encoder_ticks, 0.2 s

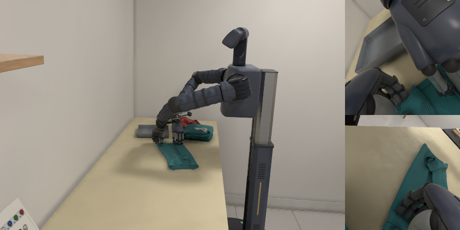R joints 78 56 -121 103 -61 38 93, 367 -206 17, 1 0 -100, -29 96 -1, 24, tips 15 26 124, 21 65 125, 4 65 125, -13 65 121, -28 66 109. L joints 73 -2 -113 67 80 -26 3, 488 -173 18, 0 0 -100, -29 96 0, 23, tips 15 -27 125, 21 -66 125, 4 -65 125, -12 -64 122, -28 -67 109. Torso joints 759. Base. Camera 310 1872 726, 5 -97 -24, -100 -6 3
2933,2688,669,3223,1359,2479,3103,24,15,26,124,21,65,125,4,65,125,-13,65,121,-28,66,109,2875,2020,761,2807,2956,1752,2080,23,15,-27,125,21,-66,125,4,-65,125,-12,-64,122,-28,-67,109,759,0,0,2048

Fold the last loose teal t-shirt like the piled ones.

2925,2680,670,3216,1362,2475,3101,17,15,31,124,21,62,125,4,61,126,-13,60,121,-27,61,109,2863,2028,772,2808,2945,1745,2073,15,15,-33,125,21,-62,125,4,-61,125,-12,-58,122,-28,-63,109,759,0,0,2048
